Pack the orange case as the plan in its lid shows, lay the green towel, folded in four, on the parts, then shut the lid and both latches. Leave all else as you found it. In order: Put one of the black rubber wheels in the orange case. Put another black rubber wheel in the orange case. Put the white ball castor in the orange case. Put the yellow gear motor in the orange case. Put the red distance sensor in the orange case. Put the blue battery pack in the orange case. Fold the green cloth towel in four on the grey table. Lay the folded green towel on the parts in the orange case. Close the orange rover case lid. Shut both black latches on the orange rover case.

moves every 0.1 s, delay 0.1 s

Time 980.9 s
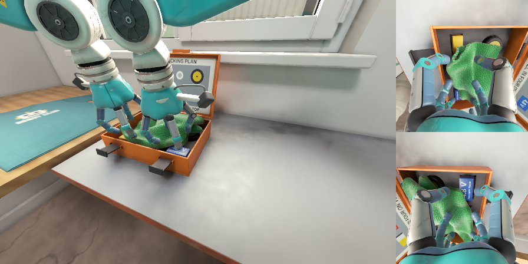C533 R483546317507598520410515460062t500462623i538500623m500538623r462500623e547470298 L454546327507598520457485589061t500538623i537500623m500463623r462500623e387468289 E500533

R522470487496500502500 L485456514495500503500
R535483479493500502500 L479459520491500504500
R541488477492500503500 L477461524489500504500
R541491476491500503500 L478466521490500503500
R538491476492500502500e543494498 L483474516493500502500e504496501
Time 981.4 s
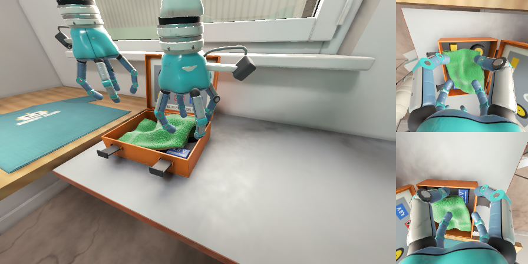C533 R496535309503599512409508459062t500462623i538500623m500538623r462500623e565463300 L445525336503600508458494591061t500538623i537500623m500463623r462500623e387458288 E500533

R535492478493500502500e538494496 L488482511496500502500e506495502
R527494484495500501500 L494491505e505495502
R518496489496500501500 Le503495501
R508497494
L500499499500500500500
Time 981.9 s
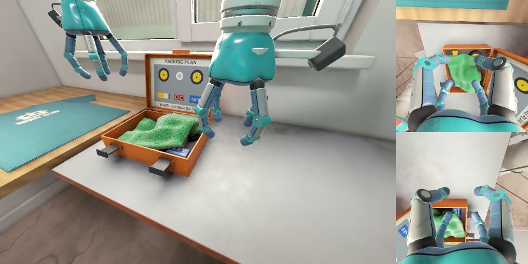C533 R512531299500600500409500458062t500462623i538500623m500538623r462500623e583460298 L439517341500600500458500591061t500538623i537500623m500463623r462500623e390455288 E500533

hold
hold
hold
L497504506
L494510515
